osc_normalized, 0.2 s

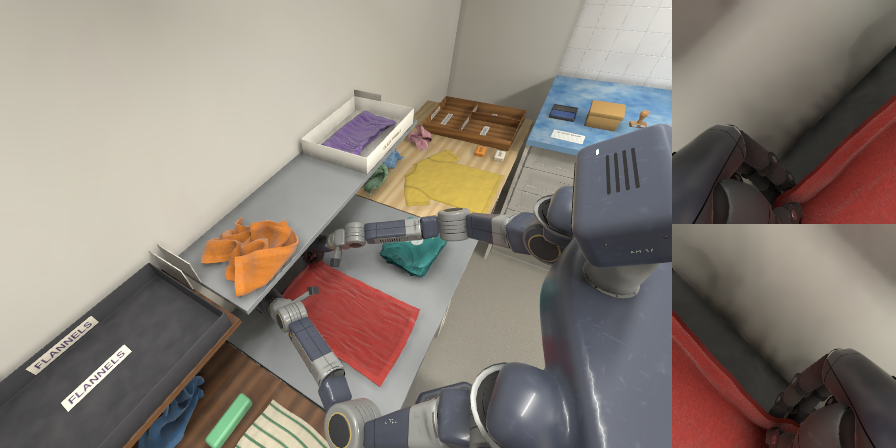R 733 -106 43, 29 8 -95, 92 25 30, 1, tips 16 39 123, 21 56 125, 4 54 125, -12 49 120, -28 53 109. L 733 105 44, 30 -7 -95, -92 24 -31, 0, tips 16 -40 123, 22 -54 126, 4 -53 125, -12 -49 121, -27 -51 110. Base. Camera 186 429 978, 43 -56 -71, -84 -54 -8

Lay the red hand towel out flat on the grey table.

[0.038, 0.001, -0.076, -0.018, 0.076, 0.001, 1.00, 0.000, 0.000, 0.000, 0.000, 0.000, 0.000, 0.000, 0.000, 0.000, 0.000, 0.000, 0.000, 0.000, 0.000, 0.000, 0.037, 0.001, -0.082, 0.015, 0.088, -0.001, 1.00, 0.000, 0.000, 0.000, 0.002, 0.013, 0.003, 0.000, 0.000, 0.000, 0.000, 0.006, 0.000, 0.000, 0.006, 0.000, 0.000, 0.000, 0.000]
